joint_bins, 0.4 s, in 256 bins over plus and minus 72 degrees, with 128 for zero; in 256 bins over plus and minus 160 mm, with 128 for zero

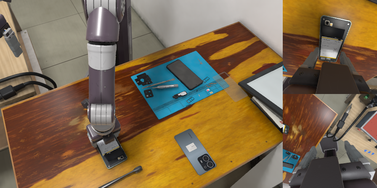R joints -15 21 35 93 0 32 15, 429 -91 975, 0 0 -100, 0 -100 0, 94. L joints 13 87 4 53 9 44 28, 528 272 751, -11 -13 -98, 74 -68 1, 71. Torso joints 779. Camera 837 499 1511, -56 -17 -81, -30 95 1

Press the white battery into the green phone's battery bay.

128 128 128 128 128 128 128 255 129 117 135 139 138 117 86 171 128
